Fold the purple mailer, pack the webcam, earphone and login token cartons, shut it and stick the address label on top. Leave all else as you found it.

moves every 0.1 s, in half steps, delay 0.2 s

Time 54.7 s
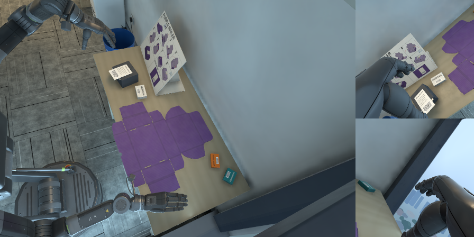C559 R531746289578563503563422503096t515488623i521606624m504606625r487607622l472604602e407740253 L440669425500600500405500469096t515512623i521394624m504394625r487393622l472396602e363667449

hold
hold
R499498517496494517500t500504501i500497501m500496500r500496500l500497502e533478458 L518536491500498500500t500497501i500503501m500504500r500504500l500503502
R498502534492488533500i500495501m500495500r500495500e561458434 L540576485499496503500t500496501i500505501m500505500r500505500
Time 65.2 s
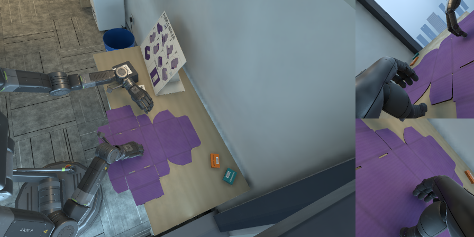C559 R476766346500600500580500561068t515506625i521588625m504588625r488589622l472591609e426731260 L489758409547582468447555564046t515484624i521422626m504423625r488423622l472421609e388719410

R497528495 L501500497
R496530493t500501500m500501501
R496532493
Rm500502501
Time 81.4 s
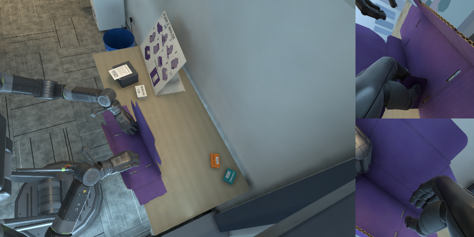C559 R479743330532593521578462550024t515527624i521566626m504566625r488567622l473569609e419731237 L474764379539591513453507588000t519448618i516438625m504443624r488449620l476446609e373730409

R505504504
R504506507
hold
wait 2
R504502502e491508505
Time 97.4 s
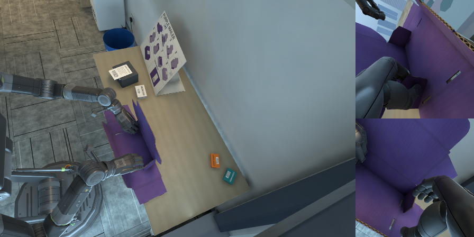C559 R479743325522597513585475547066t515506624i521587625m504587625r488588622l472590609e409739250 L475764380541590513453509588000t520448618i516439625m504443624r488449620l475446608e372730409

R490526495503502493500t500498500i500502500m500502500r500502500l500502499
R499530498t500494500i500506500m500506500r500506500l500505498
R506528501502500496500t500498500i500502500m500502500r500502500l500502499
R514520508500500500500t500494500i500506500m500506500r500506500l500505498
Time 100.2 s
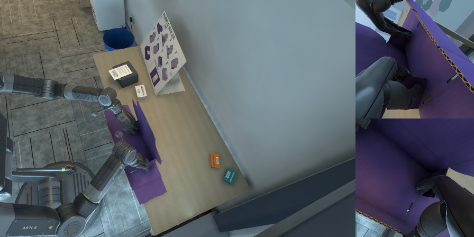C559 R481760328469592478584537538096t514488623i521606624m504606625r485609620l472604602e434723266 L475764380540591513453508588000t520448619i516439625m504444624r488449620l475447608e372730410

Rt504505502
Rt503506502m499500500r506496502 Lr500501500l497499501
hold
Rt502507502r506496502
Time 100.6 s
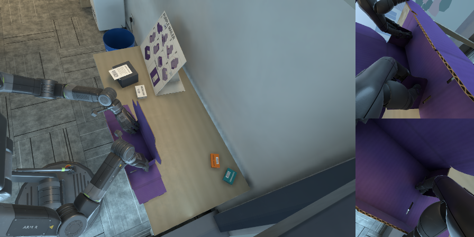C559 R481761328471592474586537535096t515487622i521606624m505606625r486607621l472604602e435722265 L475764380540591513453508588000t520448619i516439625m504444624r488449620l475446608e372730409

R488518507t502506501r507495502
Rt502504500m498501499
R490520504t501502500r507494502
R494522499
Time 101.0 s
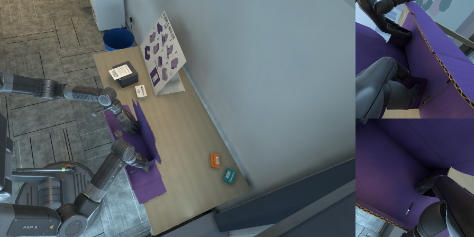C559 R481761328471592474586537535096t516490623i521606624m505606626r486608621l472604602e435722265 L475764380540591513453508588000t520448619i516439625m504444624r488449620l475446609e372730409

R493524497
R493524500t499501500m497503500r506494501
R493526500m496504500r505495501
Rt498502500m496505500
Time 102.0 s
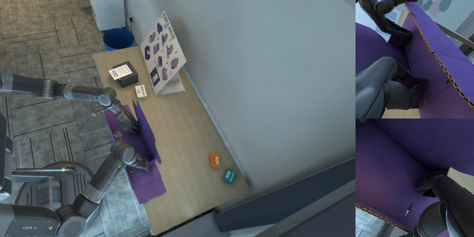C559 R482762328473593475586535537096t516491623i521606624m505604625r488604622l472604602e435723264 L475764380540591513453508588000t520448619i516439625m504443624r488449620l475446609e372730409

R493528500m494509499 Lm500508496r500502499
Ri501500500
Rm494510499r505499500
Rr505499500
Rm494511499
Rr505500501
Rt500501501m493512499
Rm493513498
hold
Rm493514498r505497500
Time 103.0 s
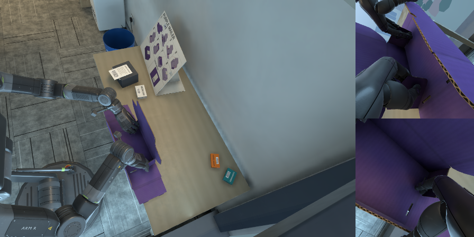C559 R482762328474593476586534537096t515490623i521604625m505603626r487609622l472604602e435723264 L475764380540591513453508588000t520448619i516439625m504444624r487450620l475446609e373730409

Rt501502500r506496500
Rm493515497
hold
Rm492516497
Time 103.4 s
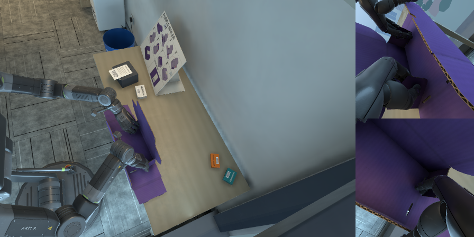C559 R482762328473593476586534537096t515491623i521604625m504604626r487607622l472604602e435723264 L475764380540591513453508588000t520448619i516439625m504444624r487449620l475446609e373730409

hold
Rm492517497
Rm492517496
Rm492518496
hold
Rm492519496
hold
hold
Rm491520495
hold
Rm491521495
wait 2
Rm491522494r507499501
hold
Rm491522494r507498501
Rm491522494r507496501
Rr507495501
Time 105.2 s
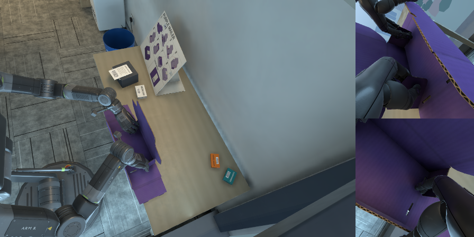C559 R481762328473593476586534537096t516491623i521604625m504605625r487609621l472604602e435723264 L475764380540591513453508588000t520448619i516439625m504444624r487450620l475446609e373730409

L497512507500502504500
Rm491523494r507495501 L492502517500506504500
L487500532499512503500
L483500541500514500500t499483491i504522492m501508497r501504498
R493526497m491523493 L486500539500510500500t499492496i502509497m500504498r501504499l501500500
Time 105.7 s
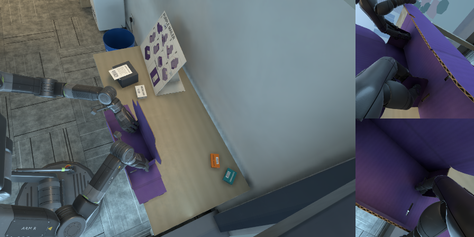C559 R481762328473593476586534537096t516491623i521604625m504605625r487608622l472604602e435723264 L474763381539591512455507589000t520448619i516439626m504443625r487448621l473445609e372729411

Rr506496501 Lt500499499i499500500m500502499r501504498
Rm490523493 Lt500499499i497499500m500501499r500504498l501501499
Lt500500499i499499500m500501499r500504498l500500499
Rr505495501 Lt500500499i499498499m500500498r501503498l500500499
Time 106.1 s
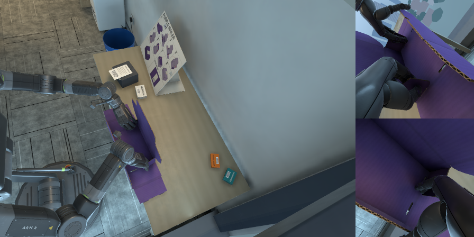C559 R481762328473593475586535538096t516491623i521604625m504606625r488608621l472604602e435723264 L471763385540591508464507593000t520451620i517438626m504439626r487442623l472442610e371727414

Lt500501499i499498499r501503498l501500499
L505502511i498498499r501504497l501501499
Lt499502500m500501499r501505497l501501499
Lt497511503i501498500m500498499r501497498l501495499
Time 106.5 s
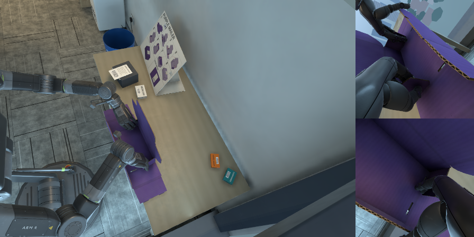C559 R481762328473593475585535538096t516491623i521604625m504606625r488607621l472604602e435723264 L471763386540591509463507593001t520452619i516435625m504437625r487440623l472439610e371727414

Lt496514505i502499501m501497500r501496498l500493500
Lt497514504i504500500m501497500r501496499l500492500
Rm489522493 Lt498510503r501497499
Rr505496502 L500484496498492501500t498508501i503500499m500497500r501496500
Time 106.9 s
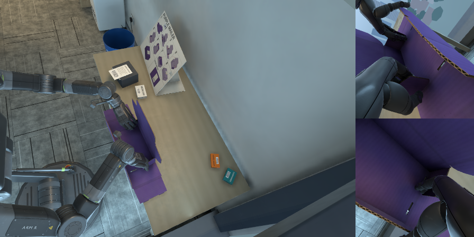C559 R481762328473593475585535538096t516491623i521604625m504606625r488607621l472604602e435723264 L471763387540591509463507593012t518461622i517433625m504434625r487436621l473435609e370727415

L493460485499482506500i502501499m500498500r500498500l499500500
Rr505496502 L492444479497474507500t499506500i503498500m500496500r499497501l499497500
L491438477497472507500t500503500i501498500m500500501r499499501l500499500
Rr505494501 L490440476497472507500t500505500i500495500m500497500r500496501l500495500
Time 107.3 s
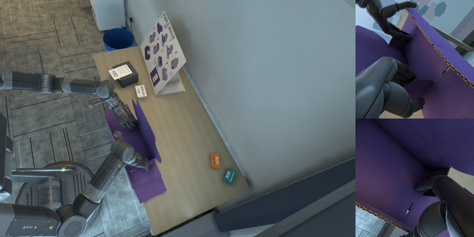C559 R481762328473593475586535538096t516491623i521604625m504606625r488608622l472604602e435723264 L470758385537592512455507589026t515473624i521433625m504431625r488431620l473430609e370727415

Rt499501500 L491442477498474508500t500502500i499498500m500499500r500499500l500498500
Rr505494501 L487458482491466505500t500507500i499493500m500494500r500494500l500493500e498514482
L480480491484456501500t500511500i500489500m500490500r500489500l500490500
L472498496480448498500t500515500i500486500m500486500r500486500l500486500
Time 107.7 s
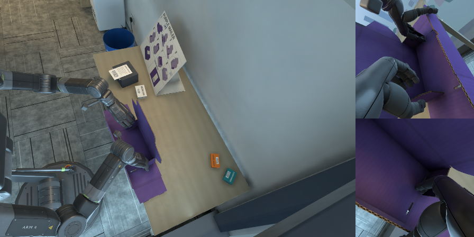C559 R481762328473593475585535538096t515492623i521604625m504606625r488606621l472604602e435723264 L467745381530594517438506578033t515477624i521429625m504428625r488428621l473426609e371727415

L471502499479446496500
L473502498477448498500r500495500
L474502500478448499500r500498500
Rt500500501 L474500500480448498500
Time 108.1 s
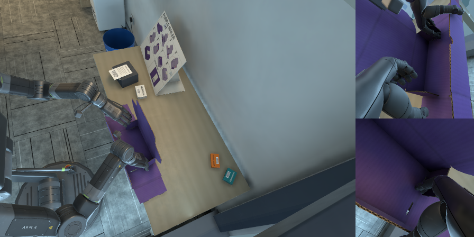C559 R481762328473593475586535538096t515492622i521604625m504606625r487606621l472604602e435723264 L460745380526596513414517548062t515492624i521415625m504414625r488414621l473411609e363734409

Rr505496502 L473502498480446498500
L473502498479446496500
Rt501502500 L471502499479448496500
L452504499486460499500e451518455
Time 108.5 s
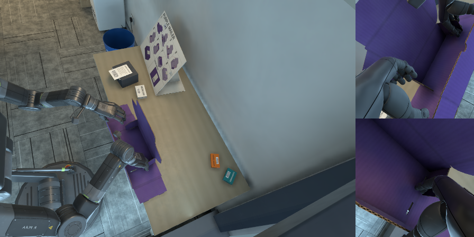C559 R481762328473593475585535538096t515490623i521604625m504607625r487607621l472604602e435723264 L454745380524597507403523510064t515493624i521414625m504414625r488413621l473411609e355741398

Rt501502501 L423508498494476501500
Rm489521494 L403516499498488501500
L398524499500492500500
Rt500502500 L425550499
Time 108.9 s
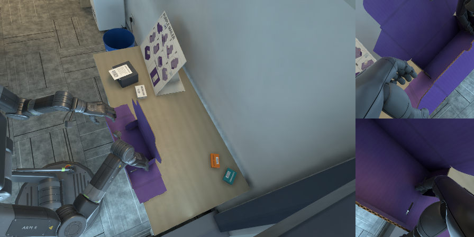C559 R481762328473593475585535539096t516491623i521604625m504606625r487608622l472604602e435723264 L441745380524597504405525483064t515493624i521414625m504414625r488413621l473411609e344745388

Rr505493501 L461580498
Rt500501500 L487574498
R496528493t500501500 L499536498
Rm490521494 L503506501
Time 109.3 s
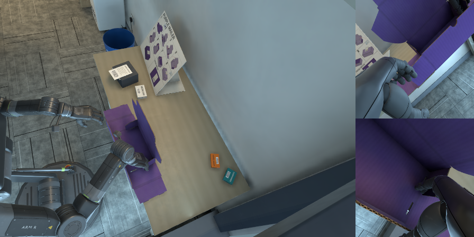C559 R481762328473593475585535538096t516492623i521604625m504607625r487606622l472604602e435723264 L427757380524597505405525481064t515493624i521414625m504414625r488413621l473411609e321742385

Rt500501500
Rr505497502
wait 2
L507500500
Rt501500500
hold
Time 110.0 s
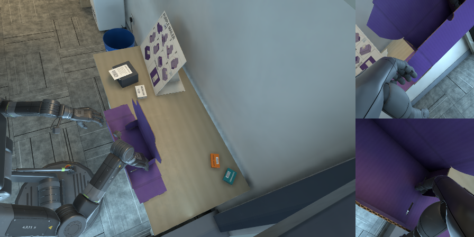C559 R481762328473593475585535538096t515492623i521604625m504606625r487608622l472604602e435723264 L427760380524597505405525481064t515493624i521414625m504414625r488413621l473411609e318741385

hold
Rr506494501
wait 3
Rt500501500
hold
Rr506496501
Rm490522493r506497501
L512502504
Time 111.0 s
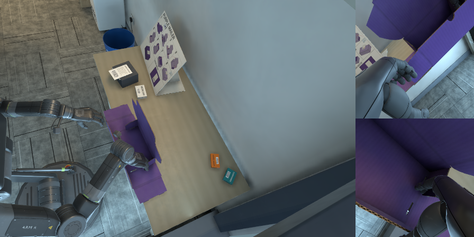C559 R481762328473593475585535538096t516492623i521604625m504606625r487606622l472604602e435723264 L427760380524597505405525481064t515493624i521414625m504414625r488413621l473411609e319742385

L530506514500498500500
L547506523
L557502524499498506500
L561498519498498508500
Rt499498501 L562496506497498511500
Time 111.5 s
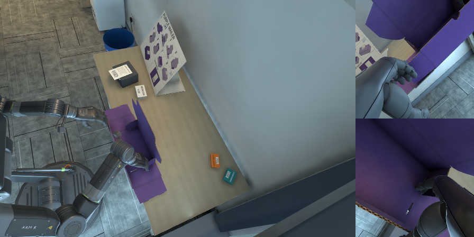C559 R481762328473593475585535538096t516492623i521604625m504606625r487607621l472604602e435723264 L432760382524597505405525480064t515493624i521414625m504414625r488413621l473411609e324743386

Rt499496500 L560498491497496511500e579508498
L557498474499486510500e579506487
L550498460498476508500i501497500e573504474
L542498450496470509500i501496500e569502467
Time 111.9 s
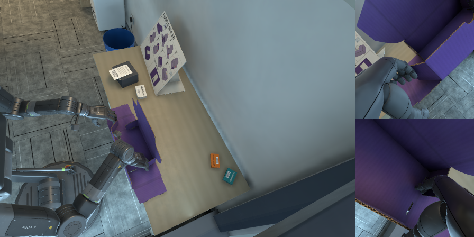C559 R481762328473593475586535538096t515489623i521604625m504606625r487607621l472604602e435723264 L444760384517598504404518478063t515493624i520416625m504414625r488413621l473411609e340745387

L533496447498472508500e562498471
L522496444499480506500i501497500e548496480
L509498443498488504500e533496489
L496500444499494503500e518498498
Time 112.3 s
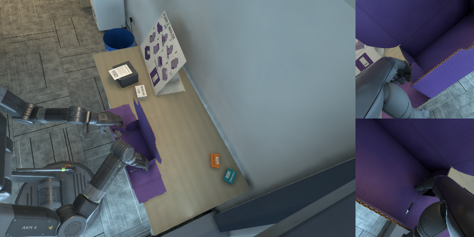C559 R481762328473593475586535538096t515488623i521604625m504606625r487607622l472604602e435723264 L451760376511599505408512462064t515493624i521414625m504414625r488413621l473411609e354745381

Rm491521494 L490500452i500501500e509498504
L493500474e502500503
Rr506495501 L503498501e505498511
L512488528i500502501e515490536
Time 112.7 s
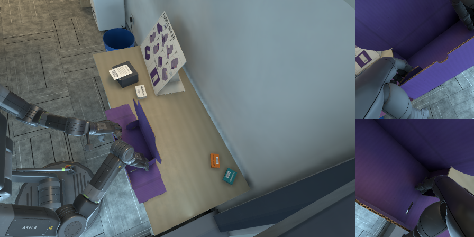C559 R481762328473593475586535538096t515487622i521604625m504607625r487607621l472604602e435723264 L451759364509599505412510454066t515493624i521411625m504414625r488413621l473411609e359744380

Rt500502500 L517474539i500503501e525482555
L513458532e532478556
L508450521e533480543
Rt500502501 L505446516e530484526
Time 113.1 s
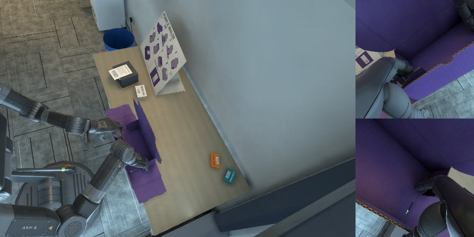C559 R481762328473593475586535538096t515487622i521604625m504607625r488606621l472604602e435723264 L452757365509599505412510455065t515493624i521412626m504414625r488413621l473411609e362742387

Rt500503501r506497501 L494454520493506497500t500504500i500496499m500496500r500496500l500497499
Rt501504501 L467476534481516484500
L443496549469526472500
Rt500502500 L433504555463532466500
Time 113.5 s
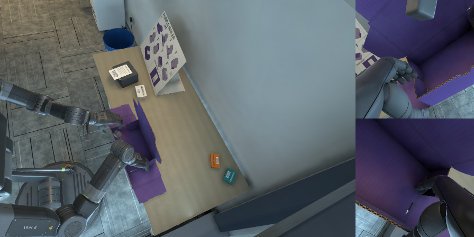C559 R481762328473593475586535538096t515488623i521604625m504607625r488606621l472604602e435723264 L453747370509599505411510455064t515493624i521414626m504413625r488413621l473411609e367739394

Rr506496502 L435506554462532465500i500499500
L439510549461532468500
Rt500501500 L445516543463528474500e371408580
Rt500501501 L459520537466520486500e420414568
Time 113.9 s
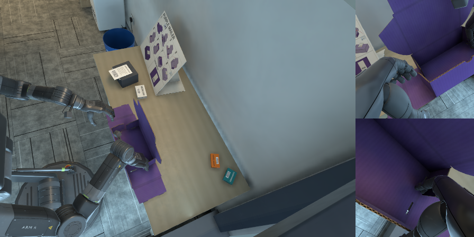C559 R481762328473593475586535538096t516492623i521604625m504607625r488608621l472604602e435723264 L440745380529593476407522471072t515497624i521410625m504410625r488409621l473408608e335735411

L472526527469512496500e463420565
Rr506493502 L478528521469510500500e489412570
L478528518471510502500e505414565
Rt500501500r506493501 L484520517478508502500e515430552
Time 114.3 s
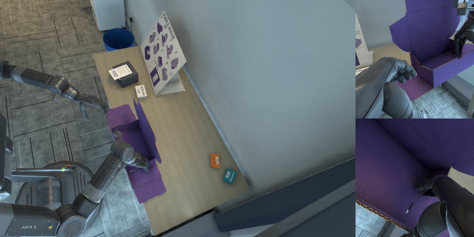C559 R481762328473593475586535538096t515491623i521604625m504606625r488609622l472604602e435723264 L430749387534579449406527480072t515497624i521410625m504410625r488409621l473408608e316716427

Rr506493501 L490522518483504503500e510462527
L492520514486502504500e494500499
Rt501501500 L490520511485504502500e484528477
L489518509484506501500
